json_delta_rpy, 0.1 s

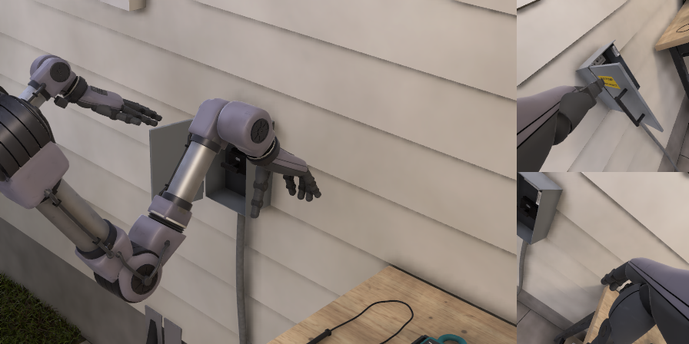R 549 -293 1125, 0 0 -100, 100 0 0, 96, tips 15 -12 123, 26 105 124, 5 106 125, -16 106 122, -40 102 103. L 587 250 1064, 17 -12 -98, -82 53 -21, 28, tips 56 -104 75, 30 -140 101, 5 -154 102, -20 -145 98, -44 -120 89. Base. Camera -528 -1252 1920, 65 61 -45, 69 -72 2

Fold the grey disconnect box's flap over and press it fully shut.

{"left": {"position": {"x": -1.9, "y": 1.1, "z": -5.2}, "rotation": {"roll": -0.3, "pitch": -1.0, "yaw": -2.8}, "grip": 0.30}}
